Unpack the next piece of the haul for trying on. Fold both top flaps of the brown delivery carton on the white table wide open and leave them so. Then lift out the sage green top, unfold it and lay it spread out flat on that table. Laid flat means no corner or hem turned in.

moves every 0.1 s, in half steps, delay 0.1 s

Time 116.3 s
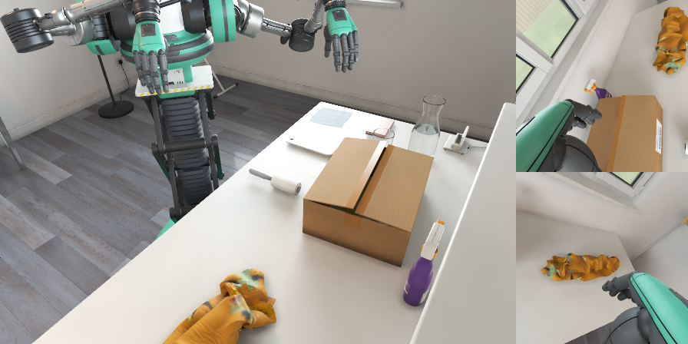C537 R436589471499600500516500401096t515488623i521606624m504606625r487607622l472604602e349561493 L551597511500600500483500599096t515512623i521394624m504394625r487393622l472396602e536605596

hold
R500504500 L500502500
R500512500e499510498 L500512500e497522490
R499526498e499522498 L500526500e496542482
R499540498e499534496 L499540498e497558480
R500550497e499542496 L500550497e496562482
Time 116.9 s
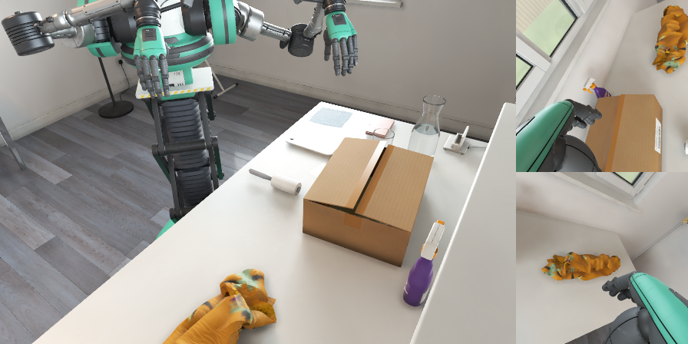C537 R436593471499600500516500401096t515488623i521606624m504606625r487607622l472604602e349563493 L551601511500600500483500599096t515512623i521394624m504394625r487393622l472396602e536609595

R502554499e499546493 L500554497e495566484
R500552500e499548493 L500552500e495562484
R500546500e501544492 L498546501e498556484
R500540500e501544492 L500542500e499552486
R500542500e503544490 L500542500e499552486
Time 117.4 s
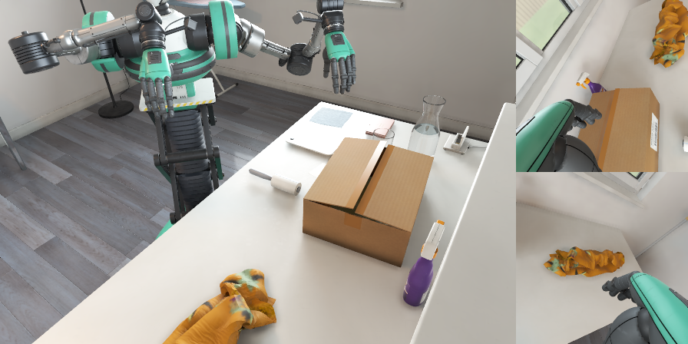C537 R437607470499600500516500401096t515488623i521606624m504606625r487607622l472604602e349575491 L551615511500600500483500599096t515512623i521394624m504394625r487393622l472396602e534625591

R500542500503500500500e503544490 L500542500501500502500e499550486
R500542500e500542490 L500540500e500548487
R500540500e501542489 L500540500e500548487
R498542501e501544489 L500542500e497554487
R498542501e501544489 L498542501e497554487
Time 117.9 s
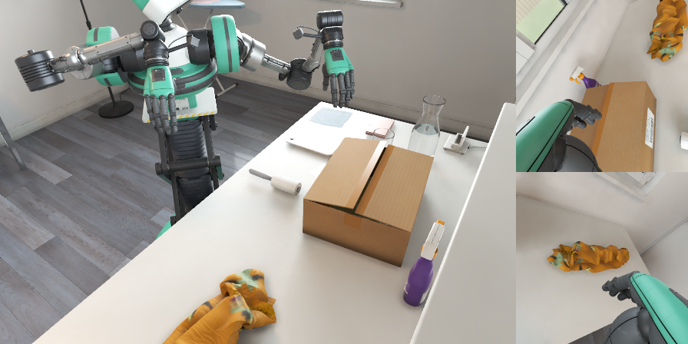C537 R437618470499600501516501401096t515488623i521606624m504606625r487607622l472604602e349586488 L551626511499600501483499599096t515512623i521394624m504394625r487393622l472396602e534639587

R500542500e501544489 L498540501e499552486
R500540500e503544488 L500540500e499552486
R500538500e503542488 L500538500e500550484
R500534503e503540488 L500534500e502550483
R500526503497500500500e505538486 L498528501499500498500e505546481
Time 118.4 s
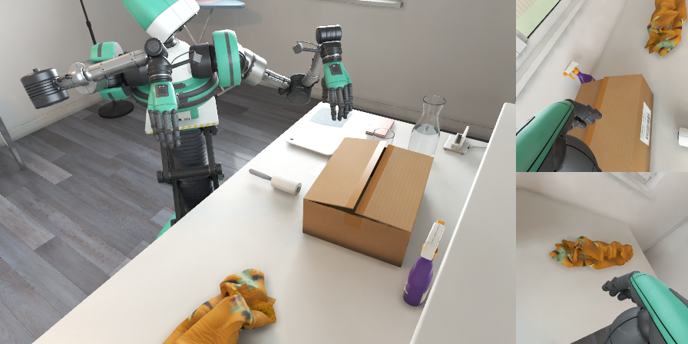C537 R436629470499600501516501401096t515488623i521606624m504606625r487607622l472604602e349597485 L551636511499600501483499599096t515512623i521394624m504394625r487393622l472396602e533652584

R500514503 L500516503e504532482
Le501514489
R500496503 L500496503
hold
hold
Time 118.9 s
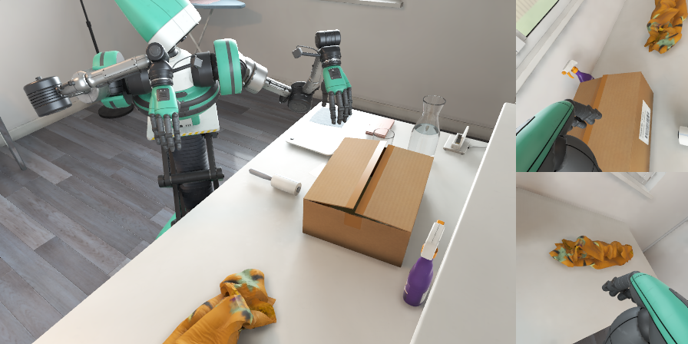C537 R436631471499600499516500401096t515488623i521606624m504606625r487607622l472604602e350602483 L551639511500600500483500599096t515512623i521394624m504394625r487393622l472396602e534659580

hold
L490510480500504500500e501496507
L475518461500508500500e502492506
L459528438500510500500e504492499
L450536423500512500500
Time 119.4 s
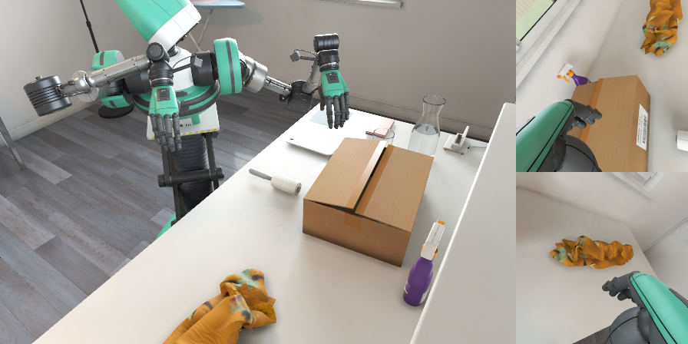C537 R437631471499600500516500401096t515488623i521606624m504606625r487607622l472604602e350602483 L547641506500600500487500599096t515512623i521394624m504394625r487393622l472396602e534658581

L444542412500516500500
L443542410498516501500
L441542409498516501500
L440540407498516501500
L440540407497516500500
